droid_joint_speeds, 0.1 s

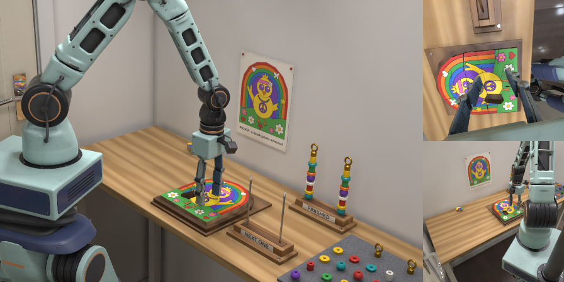R joints 62 32 9 122 -10 27 -120, 263 -331 69, 0 0 -100, -96 29 0, 60. Torso joints 382. Base. Camera -1116 -807 848, 87 30 -39, 34 -94 4

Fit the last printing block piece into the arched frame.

[-0.52, -0.09, -0.12, -0.10, 0.20, 0.15, 0.85, 0.54, 0.000, 0.000, 0.000, 0.00]
